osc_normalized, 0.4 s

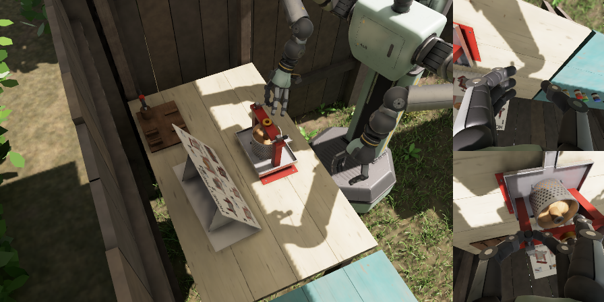R 571 -147 201, 51 1 -86, 27 95 17, 8, tips 0 -14 144, 23 80 145, 0 12 146, -23 78 145. L 620 288 222, 41 -3 -91, 7 100 0, 43, tips 0 31 145, 23 -29 146, 0 -29 146, -23 -29 146. Base. Camera 1359 615 1366, -35 -47 -81, -77 63 -4

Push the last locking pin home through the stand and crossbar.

[0.099, -0.032, 0.003, 0.000, 0.000, 0.000, 1.00, 0.000, 0.000, 0.000, 0.000, 0.000, 0.000, 0.000, 0.000, 0.000, 0.000, 0.000, 0.000, 0.000, 0.000, 0.000, 0.000, 0.000, 0.000, 0.32, 0.000, 0.000, 0.000, 0.000, 0.000, 0.000, 0.000, 0.000, 0.000, 0.000, 0.000, 0.000, 0.000, 0.000, 0.000]
